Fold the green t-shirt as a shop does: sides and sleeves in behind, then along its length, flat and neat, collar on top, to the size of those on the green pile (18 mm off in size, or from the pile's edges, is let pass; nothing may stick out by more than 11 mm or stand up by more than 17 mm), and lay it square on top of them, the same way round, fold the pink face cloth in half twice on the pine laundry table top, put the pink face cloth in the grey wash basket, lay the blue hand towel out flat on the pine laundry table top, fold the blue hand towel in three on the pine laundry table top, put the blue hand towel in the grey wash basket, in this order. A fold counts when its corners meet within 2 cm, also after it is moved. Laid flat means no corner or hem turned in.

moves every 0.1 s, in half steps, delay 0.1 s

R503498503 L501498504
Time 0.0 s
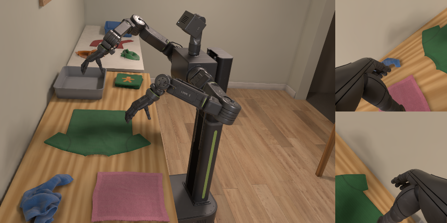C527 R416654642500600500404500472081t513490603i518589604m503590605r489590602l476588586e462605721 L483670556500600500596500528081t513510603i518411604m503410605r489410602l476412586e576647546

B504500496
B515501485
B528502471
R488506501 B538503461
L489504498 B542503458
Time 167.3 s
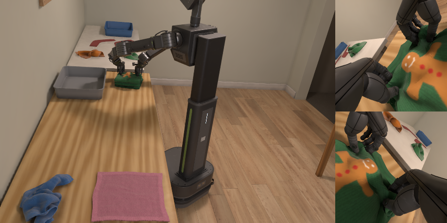C527 R462730840500600500464500593007t515532603i518552605m503551605r489550603l476550592e531655853 L430730840501600500464500407007t514467603i518447606m503448605r490450602l477449591e443654757

R502500508t497492501i500503500m500502500r500503500l501503500 L504500507t498509501i500498500m500499500r500498500l500497500
R502502508t497489500i500507499m500505500r500505500l501506500 L504500507t498512501i500494500m500495500r500495500l500495500
R502500510t498493500i499504500m500501500r500500501l501501500 L504500507i500495500m500497500r500497500l500497500
R502500510t498490500i499509500m500505500r500504500l500505500 L504500507t498511500i500494500m500495500r500495500l500495500
R502500508m500503500l500503500 L504500507t499508500i500498500m500497500r500497500l500498500
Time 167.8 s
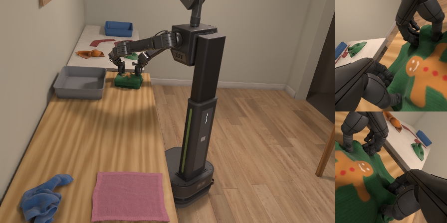C527 R461730841500600500464500593023t513521604i518556605m504556605r489557602l477558592e531655854 L430730842501600500464500407025t513480605i518443605m504444605r490443602l477441591e443654758

R502500508t499491500i500509500m500505500r500505500l500505500 L502500508t499508499i500497500m500496500r500496500l500496500
R502500508t499493500i500506500r500504500l500504500 L502498508t499507499i500497500m500496500r500496500l500496500
R502500508t499493500i500506500m500504500r500504500l500504500 L504498507m500496500r500496500l500496500
R502500508t500493500i501506500m500504500r500504500l500504500 L504498507t500506500i500496500m500495500r500496500l500496500
R502498508t500495499l500503500 L504500507r500497500l500497500
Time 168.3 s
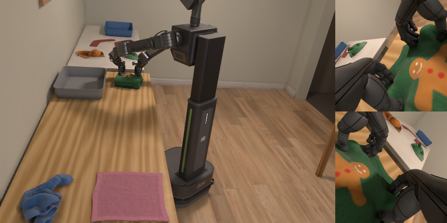C527 R461730843500600500464500593040t512512604i517566605m504562605r489562602l477564592e531655854 L430730843501600500464500407039t512489603i518438605m504438605r489437602l477436591e444655760

R502500508t500495499i501505500m500504500r500504500l500504500 L504500507t500504500i500496500m500496500r500496500l500496500
R500500508i500501500 L504500507t499502500
R502500508t499496500i500499500m500504500r500504500l500504500 L504498507t499503500i500496500m500496500r500496500l500496500
R502500508 L504500507t499502501
R502500508t499497501i500500501m500504500r500504500l500504500 L506500507t499503501i500497500m500496500r500497500l500497500
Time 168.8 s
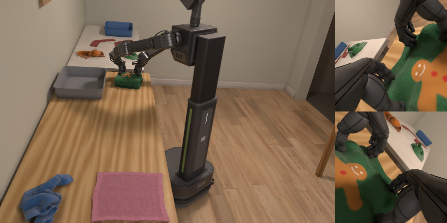C527 R461730845500600500464500593051t513506603i518571605m503567605r489568602l477570592e531655855 L431730845501600500464500407048t513493604i518433605m504433605r489432602l477430592e445655762

R502500508l500502500 L506500507i500497500r500497500l501499500
R502500508t500497500i500503500m500504500r500504500l500503500 L504498507t499502500i500496500m500496500r500496500l500497500
R502500508 L504498507t499502500l501499501
R502500508t499499500 L504500507t499501500
Rt499501500 Lt499500500l500499500
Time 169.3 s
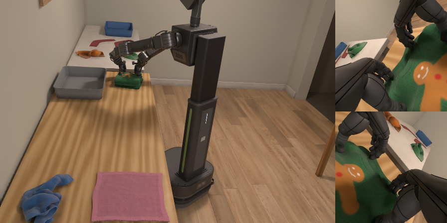C527 R461731847500600500464500593058t513502604i518572605m503573605r489573602l476575592e532655855 L431731847501600500464500407057t513497605i518428605m504428605r489427602l477426592e446656764

Lt499500500i500501500r500501500l500500499
Rt499503500 Lt500494500i500504500m500502500r500506500l500505500
Lt500488500i500507500m500503500r500507500l500506500
Rt499503500 Lt501484500i500508500m500504500
Rt499503501 Lt500490500m500504500r500505500l500504500
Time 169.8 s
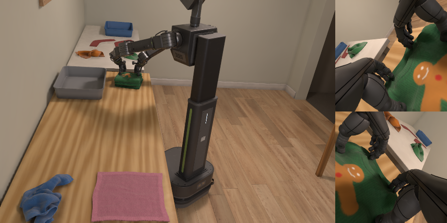C527 R461731847500600500464500593057t513503604i518573605m503573605r489573602l476575592e532655855 L431731848501600500464500407051t513494605i518431605m504429605r489431602l477430592e446656765

Li500504500m500505500r500506500l500506500
Li500504500m500505500r500507500l500507500
Rt499502500 Lm500505500r500506500l500506500
Rt500501500i500498500m500499500r500498500l500498500 Lr500505500l500504500
Rt500506500i500495500m500498500r500494500l500494500 Li500502500m500503500l500504500
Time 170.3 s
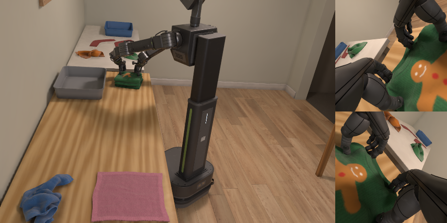C527 R461731847500600500464500593055t512505605i518573605m503573605r489573602l476575592e532655855 L431731848501600500464500407036t513485605i518439605m504436605r489440602l477439592e446656765

Rt501512499i500492500m500496499r500493500l500494500 Lr500503500
Rm500496499l500496500 Lm500502500
Rt500507499i500495500m500495500r500495500l500495500 Li500501500r500502500l500502500
Ri500495500m500495501r500493500l500493500 Lr500502500
Rt500501500m500495500r500493500 Li500501500m500501500
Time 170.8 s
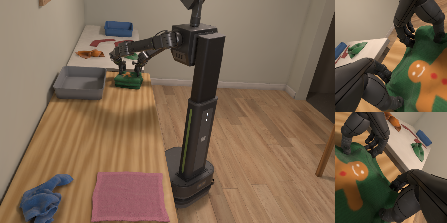C527 R461731847500600500464500593039t513515604i518565605m503568605r489566602l477567592e532655855 L431731848501600500464500407033t513485605i518441605m504439605r489444602l477443592e446656765

Rm500496500r500494500l500495500 Ll500501500
Ri500498500m500497500r500496500l500496500
Rr500497500 Li500501500m500501500r500501500l500501500
Rm500498500l500498500
R502498501i500499500r500498500l500498500 L504496499
